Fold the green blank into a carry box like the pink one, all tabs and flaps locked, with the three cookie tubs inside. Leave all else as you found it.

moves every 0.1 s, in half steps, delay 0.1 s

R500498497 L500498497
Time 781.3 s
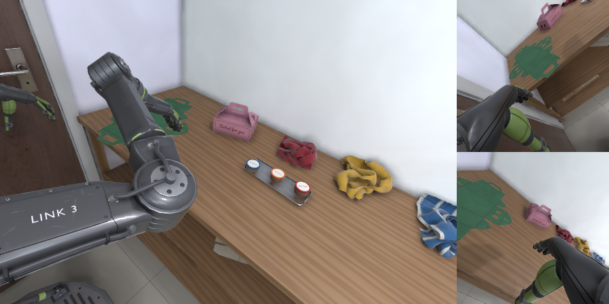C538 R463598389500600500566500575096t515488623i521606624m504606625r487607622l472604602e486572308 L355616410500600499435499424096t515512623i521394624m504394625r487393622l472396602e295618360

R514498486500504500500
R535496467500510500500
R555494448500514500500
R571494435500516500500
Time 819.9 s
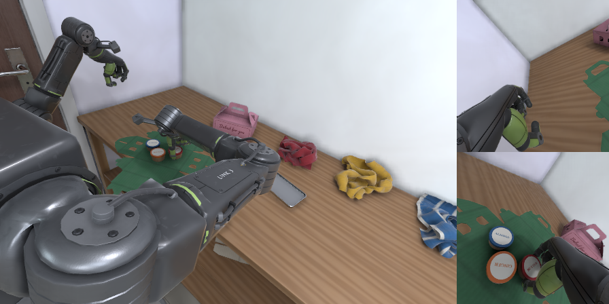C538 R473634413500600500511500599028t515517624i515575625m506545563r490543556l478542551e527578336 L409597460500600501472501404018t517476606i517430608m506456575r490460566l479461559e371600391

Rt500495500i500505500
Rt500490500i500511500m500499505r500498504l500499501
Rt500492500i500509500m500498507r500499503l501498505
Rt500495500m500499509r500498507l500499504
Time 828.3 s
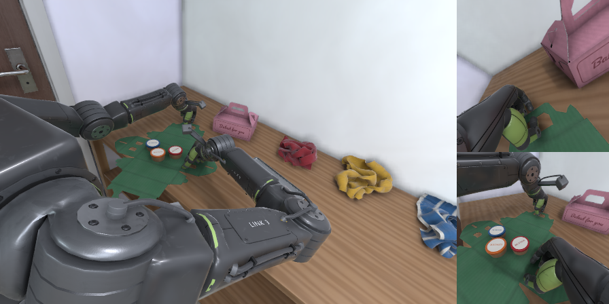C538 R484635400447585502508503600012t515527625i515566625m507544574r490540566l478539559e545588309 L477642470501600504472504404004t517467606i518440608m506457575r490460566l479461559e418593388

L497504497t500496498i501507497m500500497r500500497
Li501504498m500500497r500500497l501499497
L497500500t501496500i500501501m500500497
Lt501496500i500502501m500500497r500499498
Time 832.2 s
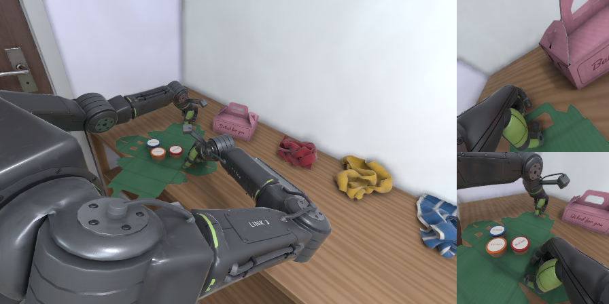C538 R484635401447585502508503600012t515527625i515566626m507544574r490540566l478539559e545588309 L478642470500600500471500404018t517476607i517430608m506456574r490460566l479461559e421588389

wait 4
L497502497500500500500
L498502496501500499500t500496500i500503500
Lt500495500i500505500
Ri499499501 L497502497501500499500
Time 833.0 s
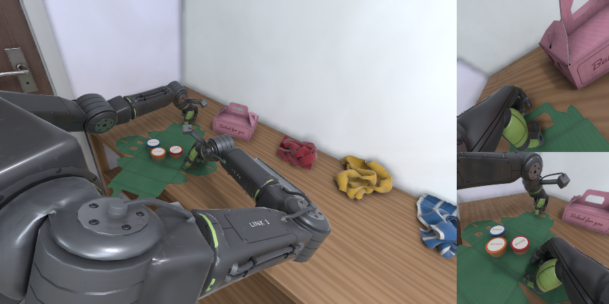C538 R484635401447585502508503600012t515527625i515567625m507544574r490540566l478539559e545588309 L478642470500600500471500404017t517476607i517430608m506456574r490460566l479461559e421589389

Li501505500
R498506496 Li501505500
Lt500498500i500505500
Lt500497500i500505500
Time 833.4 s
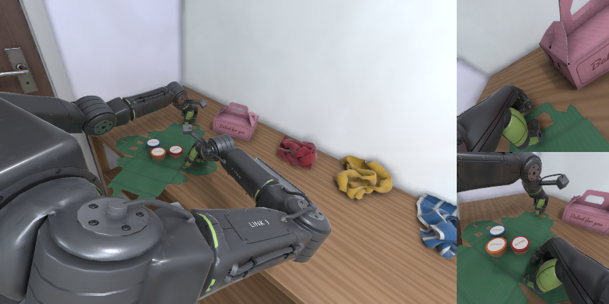C538 R484635401447585502508503600012t515527625i515566626m507544574r490540566l478539559e545588309 L478642470501600501471501404010t517472606i518437608m506456574r490460566l479461559e420590389

L499502499t500496500i500505500
Lt500496500i500499500
Li500499500
L497504494t500500499i500502499
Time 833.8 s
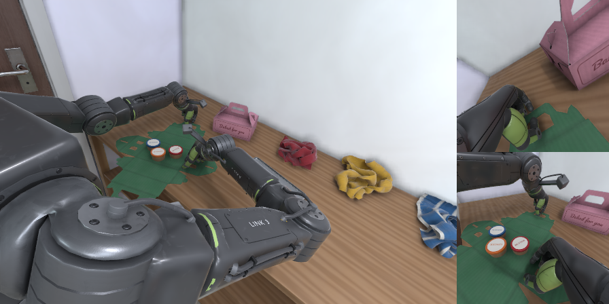C538 R484635401447585502508503600012t515527625i515566626m507544574r490540566l478539559e545588309 L478642471501600501471501404005t517468606i518440608m506456574r490460566l479461559e420590389

Ri499501499 Lt501496498i501507498m500500498r500500498l500500499
Lt501492496i502512495m500500497r500500497l501500497
Lt502489495i503513494m500500497
Lm500500497r500500497
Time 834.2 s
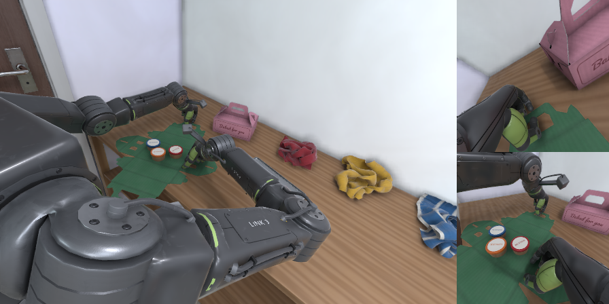C538 R484635401447585502508503600012t515527625i515566625m507544574r490540566l478539559e545588309 L478642471501600501471502404004t517468606i518440608m507456573r490460564l479461558e420590389

Lt501488494i502513493m500500497r500500497l500500498
Lm500500497l500500498
Ri499500501 Lm500500497r500500497l500500498
Lm500500497r500500497l501499498
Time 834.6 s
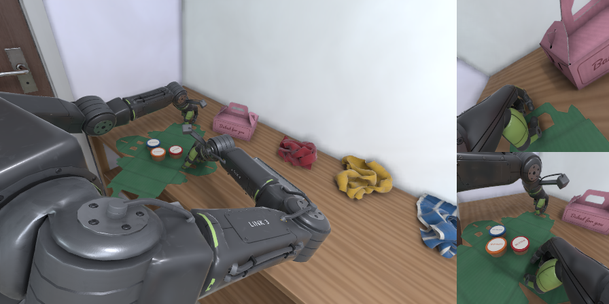C538 R484635400447585502508503600012t515527625i515566625m507544574r490540566l478539559e545588309 L478642471501600501471502404004t518467606i519440608m507456569r490460561l479461555e420590389

L499498499500500500500
L501492496504500498500m500500497r500499498l500499498
L503486491510502498500
L503480489514502497500
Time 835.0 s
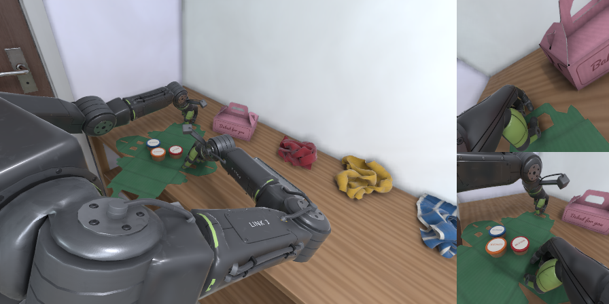C538 R484635401447585502508503600012t515527625i515565625m507544574r490540566l478539559e545588309 L478641470501600503471503404004t517467607i518440608m507456566r491460558l479460553e419591389

L500472489517500497500m500499498r499499499l500499499
Ri499504501 L497462489522500494500
Ri499505501 L497454486527500489500
Ri499506501 L495450482529500489500r500499499l500499499
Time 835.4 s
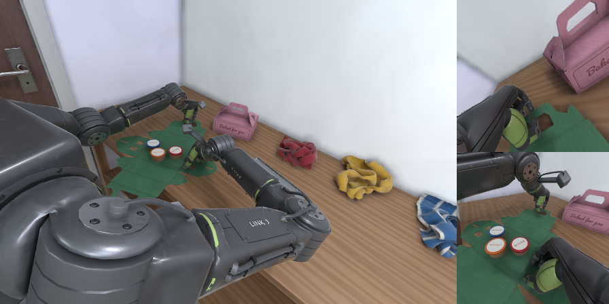C538 R484635400447585502508503600011t515527625i515563625m507544574r490540566l478539559e545588309 L478636470504599516470517406004t517467607i518440608m507455563r490459557l479459552e414600386

L494448478532500489500e459540485
Ri499507501 L492448473534500488500e448532494
L492450468534500488500e446526496
Ri499508501 L492452465534502488500e454528487
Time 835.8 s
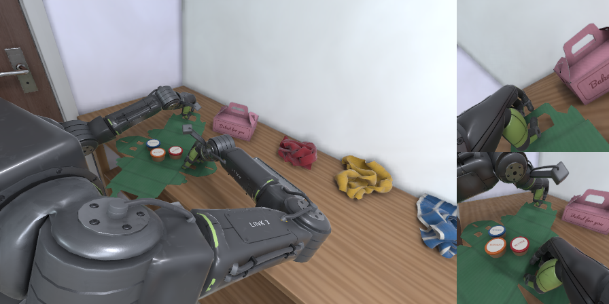C538 R484635400447585502508503600011t515527625i515563625m507544574r490540566l478539559e545588309 L477624467511591540473541413004t517467607i518440608m507455563r490458556l478458551e404608383

L491454463535502489500e466532478
Ri498509501 L491456461536500488500e470532474
L489458459535500486500
Ri498509502 L488460458534500488500t502486491i502511494r500499500
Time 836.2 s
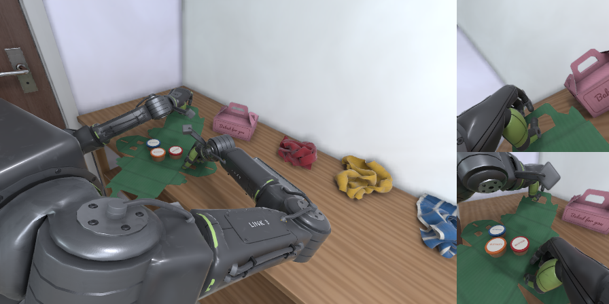C538 R484635400447585502508503600011t515528625i516564625m507544574r490540566l478539559e545588309 L476615461518578560476562425005t517468608i518441607m507455563r490458556l478458551e395615379

Ri498509502 L485462455534500488500
L485466452534500488500
Ri498510502 L485470452535500489500
L485474452536500488500
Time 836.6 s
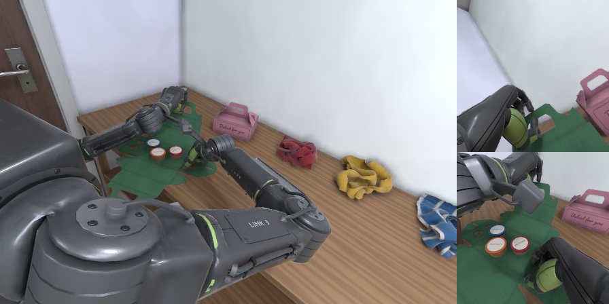C538 R484635400447585502508503600011t515528625i515565625m507544574r490540566l478539559e545588309 L473605453524558578483581444005t517468608i518442607m507455563r490457556l478458551e390622372

L483478451535500486500i502511496
Ri498510501 L483482448534500488500e470516477
Ri499511501 L482486447534500488500
L479492441534500488500
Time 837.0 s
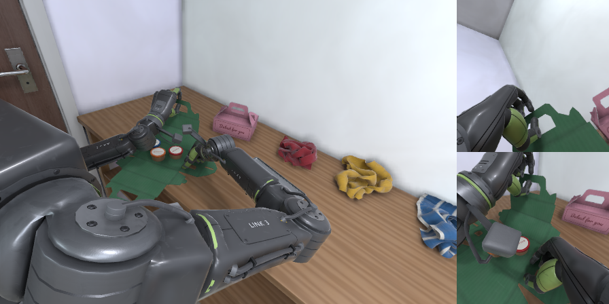C538 R484635400447585502508503600011t515528625i515565625m507544574r490540566l478539559e545588309 L469598441528530591491595471005t517468608i519442607m507455563r490457556l478458551e384626365

L479494435529500489500
L479498433520500494500
Ri498510501 L477502431
L477508434
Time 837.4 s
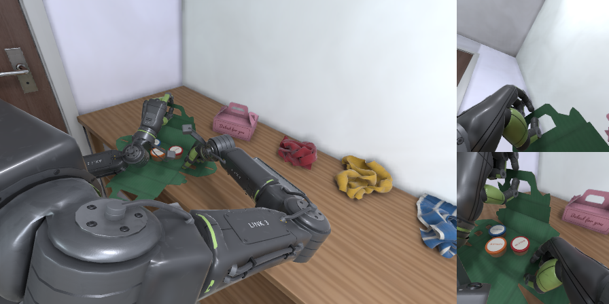C538 R484635400447585502508503600012t515528625i516566625m507544574r490540566l478539559e545588309 L466596429529509595497600491005t517468608i519442607m507455563r490457556l478458551e377629360

L480512440
L482516449t501485489i501508498
Ri498508502 L486516459
L492512476
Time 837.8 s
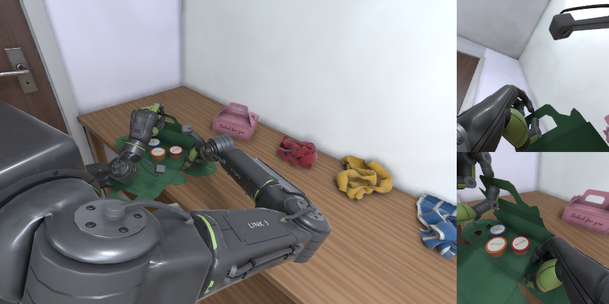C538 R484635400447585502508503600013t515528625i515568625m507544574r490540566l478539559e545588309 L461598414529507595498600493004t518469609i519444605m507455563r490457556l478458551e372631352

Li500506500
Ri498508501
hold
hold
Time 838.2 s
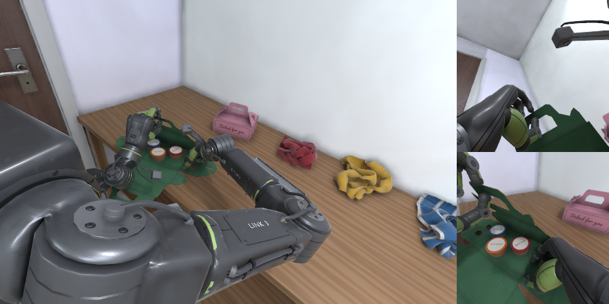C538 R484635400447585502508503600013t515528625i515567626m507544574r490540566l478539559e545588309 L460599410529507595498600493004t518469609i519444605m507455563r490457556l478458551e370631350

Ri498507501 L501502501t502484487i501506501
hold
R503508497i498507500 L504502501 B500500501
R508508497 L507502501500502500500 B499499504
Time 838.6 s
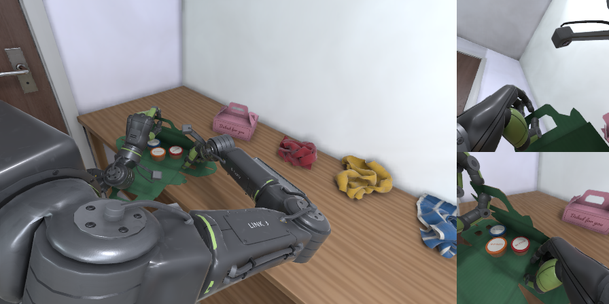C538 R484635400447585502508503600013t515528625i515567626m507544574r490540566l478539559e545588309 L460599410529507595498600493004t518469609i519443606m507455563r490457556l478458551e370631350

R513508495499504499500 L513500501500504500500t501492496i502512493 B498499508
R520508494499506499500 L518500501500504500500t499500504i501508496m500500501l500500501 B498498511
R497498500500498500500 L496498499500500500500t499504505i501505498m500500502r500501501l500501502 B500500498
Ri499506501 Lt499502503m500501503r500501503l501501503
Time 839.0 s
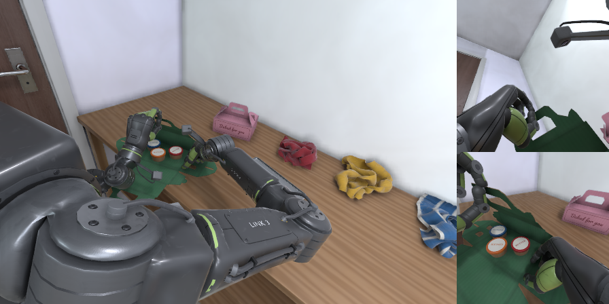C538 R484635400447585502508503600013t515528625i515568625m507544574r490540566l478539559e546588309 L460599410529507595498600493000t519457600i519446607m507455563r490457556l478458551e371632349

Ri499503501 L493500502500498500500t500500501i501505497m500501503l501501502
Ri499500500 L499500501t500498500i501505497l501501502
Ri500499500 Lt500497500i501505497
Ri500499500 Lt500496500i501506497
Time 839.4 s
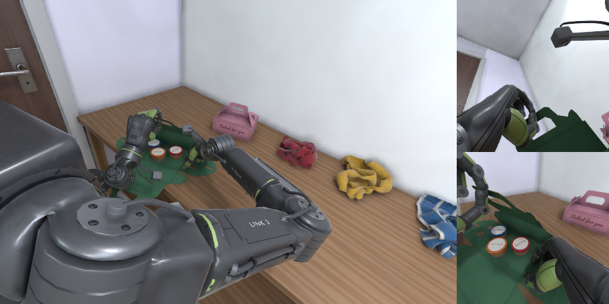C538 R484634400447585502507502600015t515527625i514571626m507544574r490540566l478539559e546588309 L460599410529507595498600493000t518460604i519448607m507456566r490458559l479459554e370631350

Ri500497500 L499498499t501496499i501507496
Lt501495498l500500499
Ri500496499 Lt501494498i501509495m500499499r500500499
Ri500495499 Lt501493497i501509494l500499499
R499498499500500500500 Li501510494l500499499
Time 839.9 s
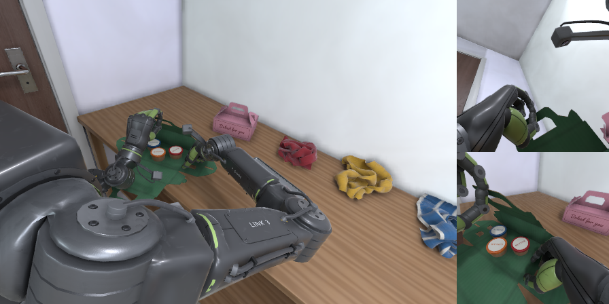C538 R484634400447585502507502600014t515527625i514570626m507544574r490540566l478539559e546588309 L460599410529507595498600493000t518459604i520448608m507456566r490458559l479460554e370631350

Ri501496499 Lt501492496i502510493m500500499r499499499
Ri500497499 Lt501492495m500500499r499499499l500500499
Ri500499500 Li502511492m500500498r500499498l500500499
Ri500501501 Lt501491495i502511492
Li502511492l500499499
R503496497 L503498500 B500500502
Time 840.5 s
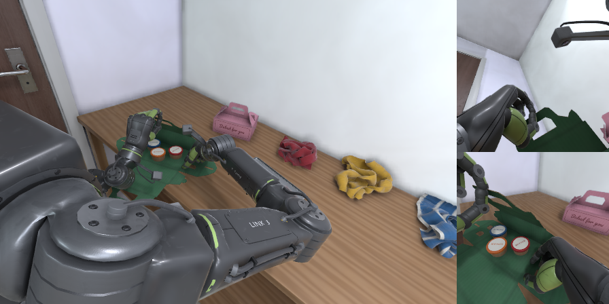C538 R484635400447585502507502600012t515528625i515566626m507544574r490540566l478539559e546588309 L460599410529507595498600493000t518459605i520449608m507455564r490457557l478459552e370631350

R508498497500502500500 L508498500500502500500 B499499505
R514498497500504500500 L513498498500504500500t502490495m500499499 B498499509
R517498494500506500500 L518498498500506500500i503512492 B497498512
R520498494500506500500 L523498499500506500500 B497497515
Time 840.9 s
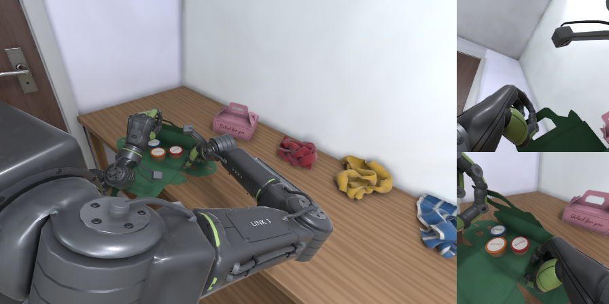C538 R484634400447585502508503600012t515528625i515566626m507544574r490540566l478539559e546588309 L460599410529507595498600493000t518459605i519449608m507455563r490457556l478458551e371632349

R524498492500506500500 L527498498500508500500 B496497518
R530498492500508500500 L531498499500508500500 B495497520
R530498492501510499500 L531498499500508500500 B495497521
R530498492501510499500 L531498499500508500500 B496497521
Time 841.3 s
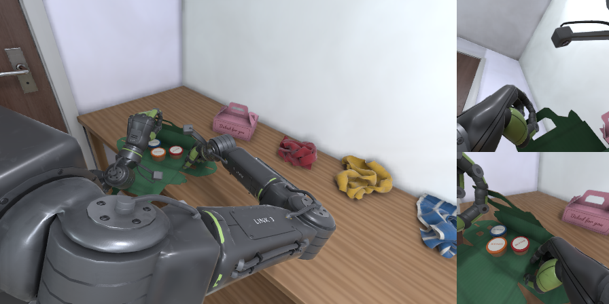C538 R484634400447585502508503600012t515528625i515566626m507544574r490540566l478539559e548588310 L460599410529507595498600493000t518459605i519449608m507454563r490457556l478458551e371631346

R530498492500508500500 L531498499500510500500 B496497521
R528498494500508500500 L531498502500510500500 B495497520
R525498494500508500500 L528498499500508500500 B496497519
R522498491500506500500 L524498498500506500500 B496497517
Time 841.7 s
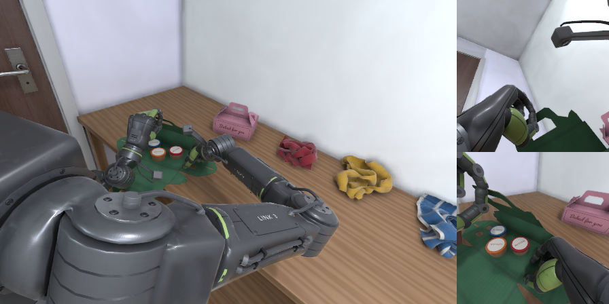C538 R484634400447585502508502600012t515528625i515566626m507544574r490540566l478539559e549587311 L460599411530508595498600493000t518459605i519449608m507454563r490457556l478458551e372631342

R520498494500504500500 L520498500500506500500 B497498515
R515498495500504500500 L517500500 B497498512
R510498498500504500500 L511498500501504499500 B498499508
R504498498 B499499504
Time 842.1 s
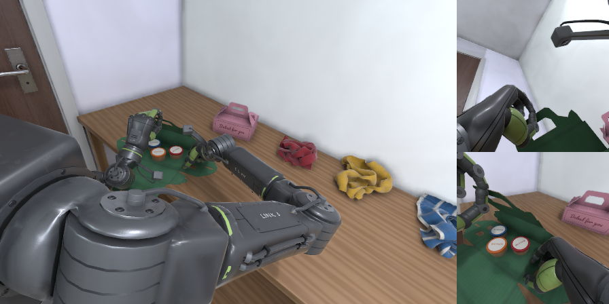C538 R484634400447585502507502600012t515528625i515566626m507544574r490540566l478539559e550586312 L460599410529508595498600493000t518459605i519449608m507454563r490457556l478458551e373631339

hold
R499498499
hold
hold
L499496499
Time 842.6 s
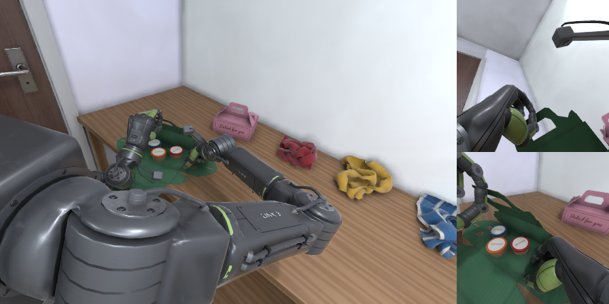C538 R485634400447585502507502600012t515528625i515566626m507544574r490540566l478539559e551586312 L461599410530507595498600493000t518459605i519449608m507454563r490457556l478458551e373630339

Lt501494497i502507494m500501502r500501501l501501501
L499496499t500505501i499494498m500500504r500502504l501502503
L499496499t499515502i498483500m500503508r500502508l500502505
L497494497t499517502i498482500m500501506l501502507
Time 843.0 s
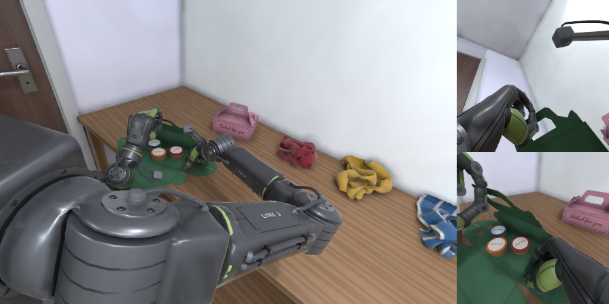C538 R485634400447585502507502600012t515528625i515566626m507544574r490540566l478539559e551586312 L461599410530507595498600493000t518460605i519446607m507455565r490459559l478459553e373630339

L496492496r500501504
L487478482t500506500m499500505r500500502
L477464469r500500502l500500501
L481472476
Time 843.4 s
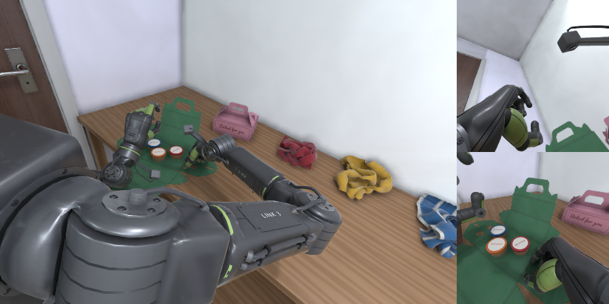C538 R485635400447585502507502600012t515528625i515566626m507544574r490540566l478539559e551586312 L460596409530507595498600493017t517475606i517430608m506457571r490460565l479461559e373631339

hold
hold
L500498500
hold
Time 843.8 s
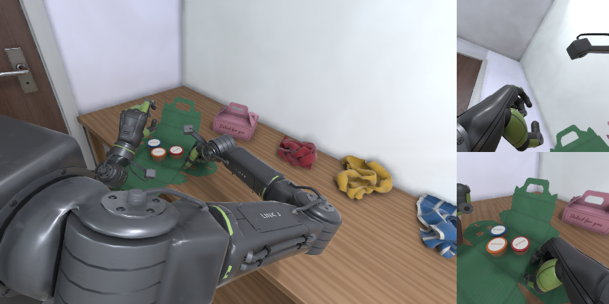C538 R485634400447585502507502600012t515528625i515566626m507544574r490540566l478539559e551586312 L458593406530507595498600493017t517476606i517430608m506457574r490459566l479461559e371631337

hold
Lt500501502i500498502m500499501
Lt500511510i499487505m500495511r500501505l500500501
Lt500530514i500463507m498473534r498491528l501501515
Lt499547506i503455503m498436538r495458547l497480541
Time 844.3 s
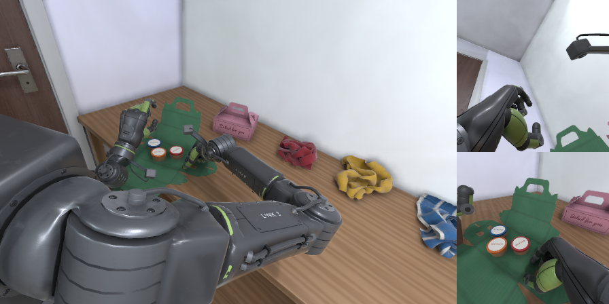C538 R484634400447585502507502600012t515528625i515566626m507544574r490540566l478539559e551586312 L458593406530507595498600493022t517478610i517426610m506456577r490460567l479461560e371631337

Lt498548492i505460496m499422522r496421537l492438539
Lt497532487i504477492m500442502r497424514l489416510
Lt499516489i502486493m501473494r502452494l491434487
Lm500489495r502483493l498469480
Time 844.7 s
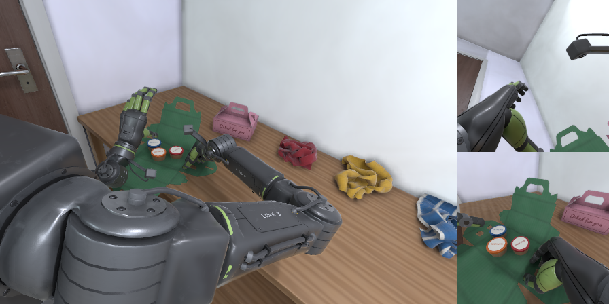C538 R484634400447585502507502600012t515528625i515566626m507544574r490540566l478539559e551586312 L458593406530507595498600493096t514532611i521376610m504378612r486384612l470392599e371631337

Lt501502497r501490494l501491490
R502492507 L496500502493504502500t500493507i500511510m500509509r500508508l504511510
R508482521500502500500 L493502504479510505500t500488509i500512510m500511509r500509508l503511511
R512486531499504499500 L489504506469516506500t500488509i500513510m500512509r500512509l502511510
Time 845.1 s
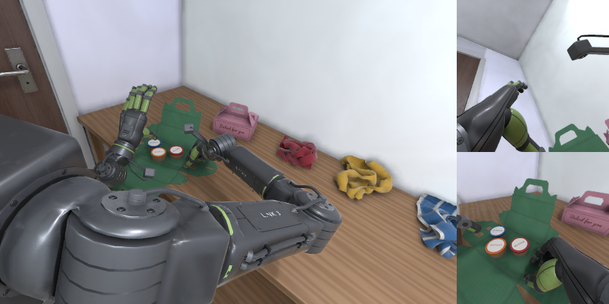C538 R485634401447585502508502600012t515528625i515566626m507544574r490540566l478539559e550586312 L458593406531509595498600491096t515535608i521372609m504372610r487373608l470378587e371631337

R515500536499506499500 L486504506468518505500t500490506i500515509m500513508r500513508l501511508
R512514531499506499500 L487504507468518505500i500513507m500511507r500512506l500509506e472490515
R505518515 L489506509466518506500t500496502i500513506m500512505r500512504l500509506e468482530
R500514503500502500500 L488506510468516508500t500497501i500506503m500511502r500505501l500504502e466474542
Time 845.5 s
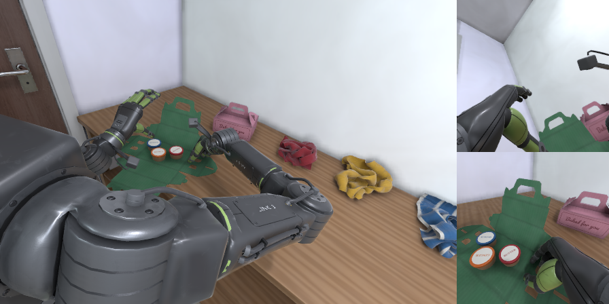C538 R488635409447585503511503599012t515528625i515566626m507544574r490540566l478539559e548586316 L456596408543536583490593465096t515521618i521392623m504391624r487392621l472396602e366630336

R500510497 L487508507468516508500t500495503m500504501r500505500l500501501e463468548
Ri499503500 L489510509466518506500t500492505i500504501m500504501l500502501e460462550
L488512513466518506500t500492504m500502500e459458552
L486512514466516506500t500497501i500502501m500502500e459454549
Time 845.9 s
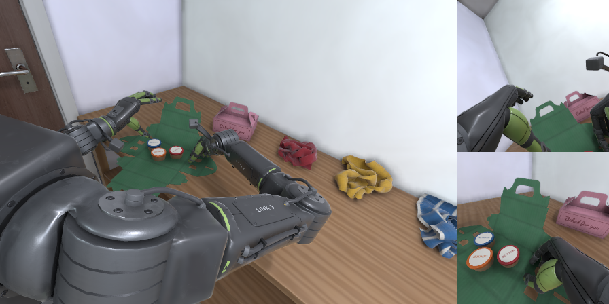C538 R488635409447585504512502599011t516528625i516564625m507544574r490540566l478539559e548586317 L453599410550556565480581445096t515515622i521399625m504398625r487399621l472401605e357624346

Rt499500500i498504501 L486512512466516506500t500491502i500505501m500504500
L489512512466518506500t500497501i500501500m499500500
Ri498505501 L489514512466518506500t500495501i501500500m499500500
L489512512466518506500i500497499m500499500
